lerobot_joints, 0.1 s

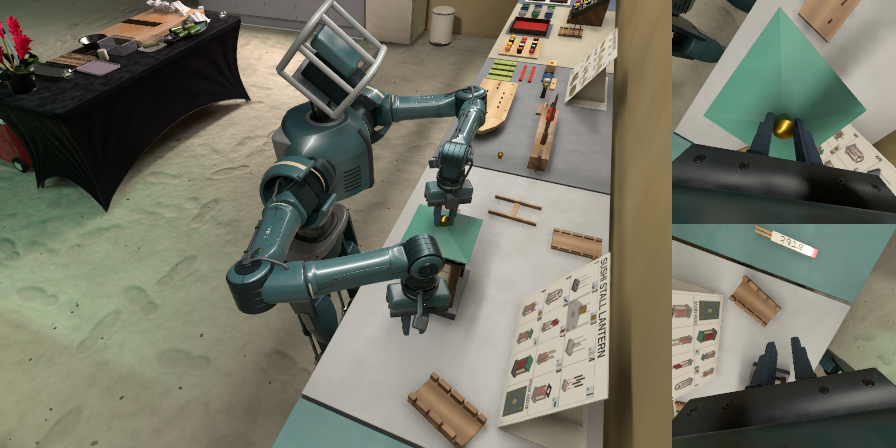R joints 123 75 -111 107 -79 98 -90, 398 -387 321, 0 1 -100, -86 -51 0, 21. L joints 99 16 -88 106 99 -92 -151, 369 -3 288, 0 1 -100, 88 48 0, 27. Torso joints 482. Base. Camera 502 -935 1086, -33 67 -66, 91 41 -4
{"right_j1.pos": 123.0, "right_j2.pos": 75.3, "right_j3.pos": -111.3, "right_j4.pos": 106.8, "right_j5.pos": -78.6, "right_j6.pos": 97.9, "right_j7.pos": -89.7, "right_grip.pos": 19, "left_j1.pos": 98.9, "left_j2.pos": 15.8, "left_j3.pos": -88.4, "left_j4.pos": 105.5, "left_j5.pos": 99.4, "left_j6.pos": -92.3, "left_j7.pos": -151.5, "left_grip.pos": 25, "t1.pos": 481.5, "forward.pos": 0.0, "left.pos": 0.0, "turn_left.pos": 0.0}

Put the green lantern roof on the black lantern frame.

{"right_j1.pos": 123.0, "right_j2.pos": 75.2, "right_j3.pos": -111.3, "right_j4.pos": 106.6, "right_j5.pos": -78.5, "right_j6.pos": 97.9, "right_j7.pos": -89.8, "right_grip.pos": 19, "left_j1.pos": 98.5, "left_j2.pos": 15.8, "left_j3.pos": -88.6, "left_j4.pos": 105.4, "left_j5.pos": 99.2, "left_j6.pos": -92.1, "left_j7.pos": -151.6, "left_grip.pos": 0, "t1.pos": 481.2, "forward.pos": -0.1, "left.pos": 0.2, "turn_left.pos": 0.0}
